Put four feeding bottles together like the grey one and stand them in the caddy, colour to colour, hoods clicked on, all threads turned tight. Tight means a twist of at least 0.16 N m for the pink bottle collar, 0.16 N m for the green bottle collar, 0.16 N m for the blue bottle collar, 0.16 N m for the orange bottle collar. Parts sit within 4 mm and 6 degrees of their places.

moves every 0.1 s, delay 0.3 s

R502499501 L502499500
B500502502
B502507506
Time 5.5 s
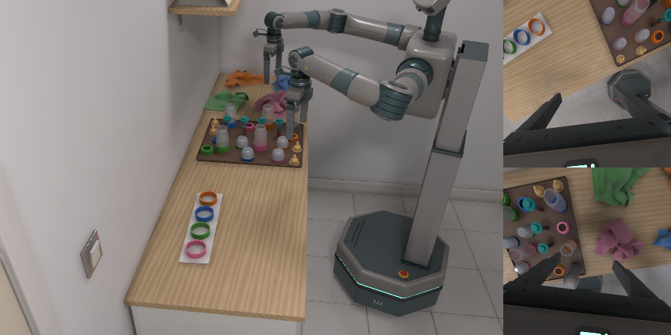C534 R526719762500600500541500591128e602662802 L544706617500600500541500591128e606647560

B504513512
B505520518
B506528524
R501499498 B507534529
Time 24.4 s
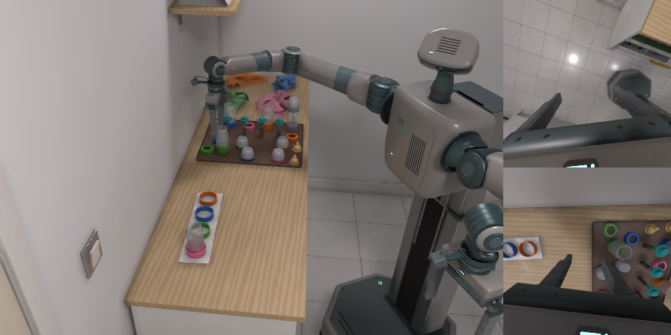C534 R469733666500600499527501596074e545674704 L612706413500600500464500593128e697647417

R503523524500502500500
R501517507
hold
hold
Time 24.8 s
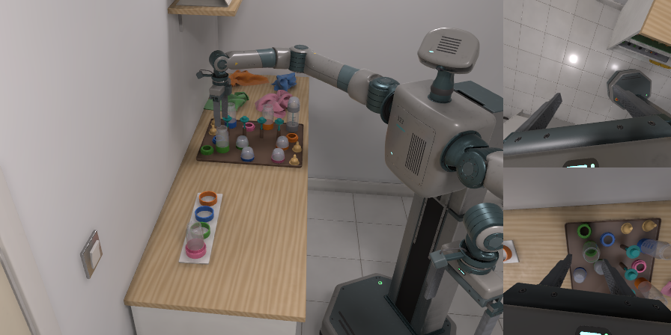C534 R470738689500600499530501596074e553674711 L612706413500600500464500593128e697647417

hold
R502499500
hold
R501504500
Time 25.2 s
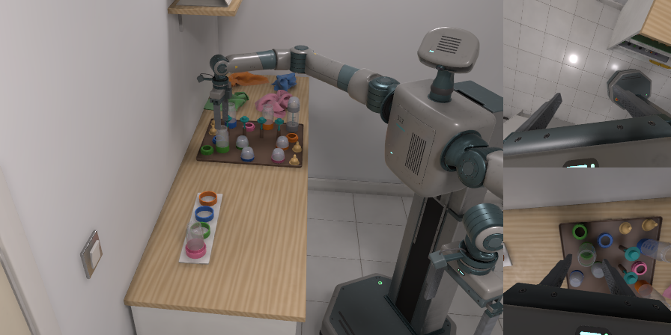C534 R470742691500600499531501595074e553675711 L612706413500600500464500593128e697647417

R502513499501500500500
R502526499
R502539499
R501542500
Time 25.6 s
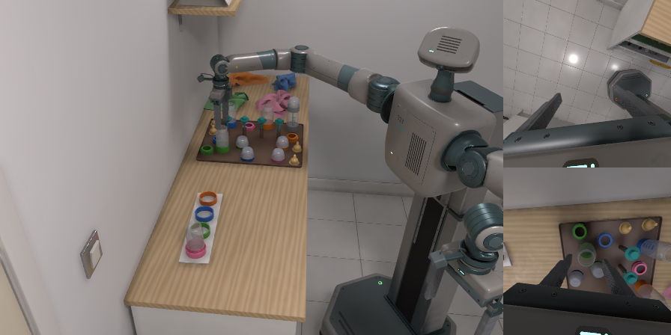C534 R471743691500600499531501595074e554675711 L612706413500600500464500593128e697647417

R501536500
R501523500
R501511500
hold
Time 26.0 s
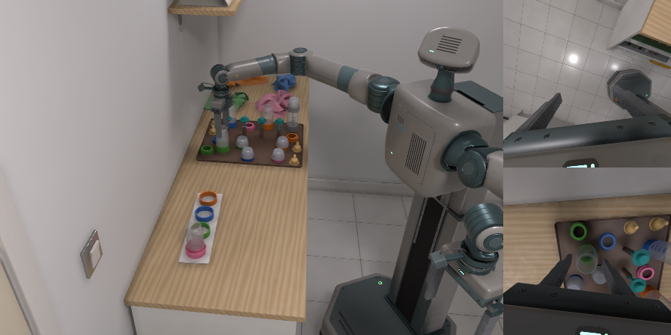C534 R471754691500600500531500595074e553678711 L612706413500600500464500593128e697647417

hold
R501499500500500500480
hold
hold
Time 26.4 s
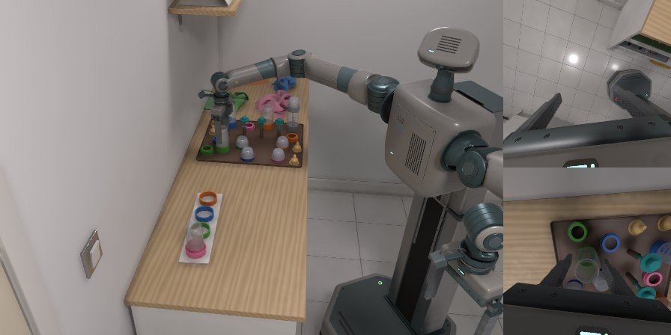C534 R471760691500600500531500595074e553680711 L612706413500600500464500593128e697647417

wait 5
R501499499
hold
hold
hold
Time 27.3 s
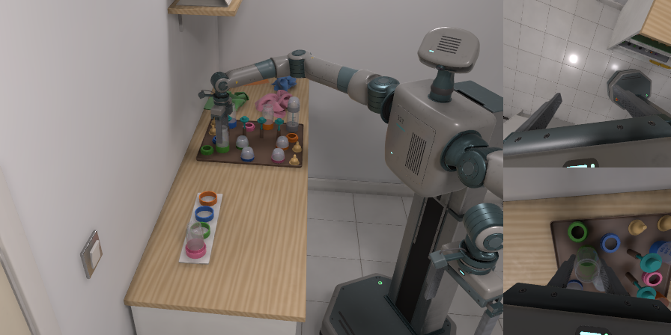C534 R471760691500600500531500595057e553680711 L612706413500600500464500593128e697647417

R501490500
R500480496
R499467481
R498462462
R496468442e482493485
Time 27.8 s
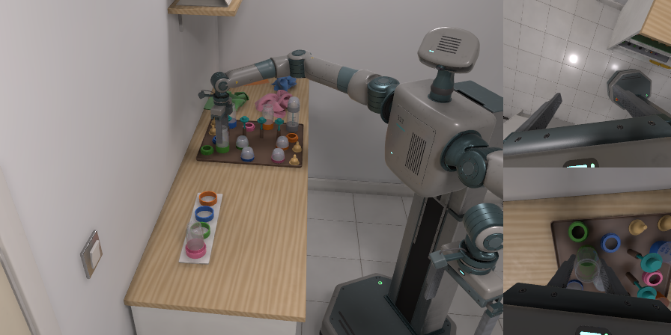C534 R471760691500600500531500595057e553680711 L612706413500600500464500593128e697647417

R495479429e474493478
R494489422
R494494420
R494495420
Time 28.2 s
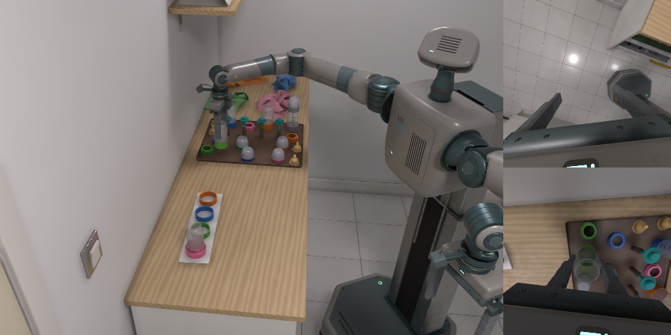C534 R470749680500600500531500595057e550678709 L612706413500600500464500593128e697647417

R495495419
R495495420
R495496420
R494495420
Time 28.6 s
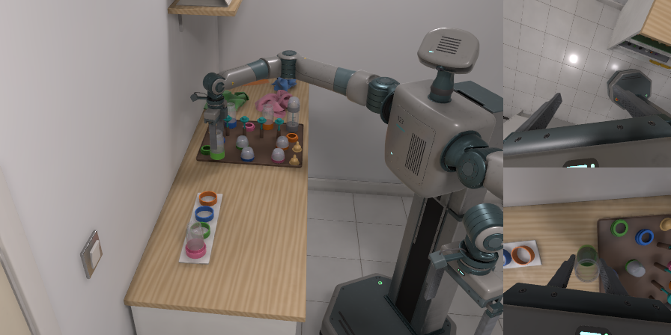C534 R468746653500600501531499595057e539677698 L612706413500600500464500593128e697647417

R494495420
R494495420e469497441
R494495420
R494496420
